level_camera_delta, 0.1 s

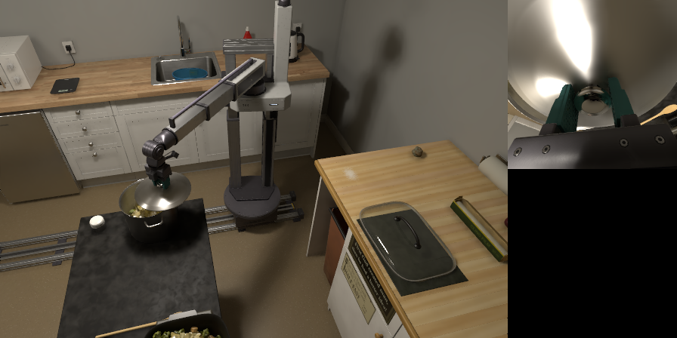R -398 1019 1051, 0 100 0, 90 0 -43, 40. Base. Camera 2107, 0 67 75, 100 0 0

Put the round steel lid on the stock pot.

R452500489500509501461 B500500500
